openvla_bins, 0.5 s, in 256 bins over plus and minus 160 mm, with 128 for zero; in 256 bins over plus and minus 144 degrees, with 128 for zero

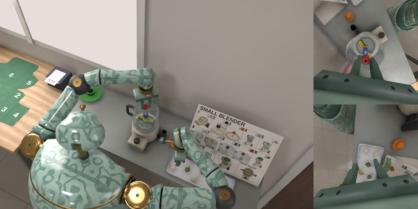R 102 264 1326, -5 62 79, 4 -79 62, 45. L -55 7 1367, -3 62 78, -95 23 -23, 24. Base. Camera 1318, 5 -62 -78

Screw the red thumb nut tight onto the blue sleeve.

128 128 128 128 128 128 105 128 141 145 128 128 128 0 128 128 128
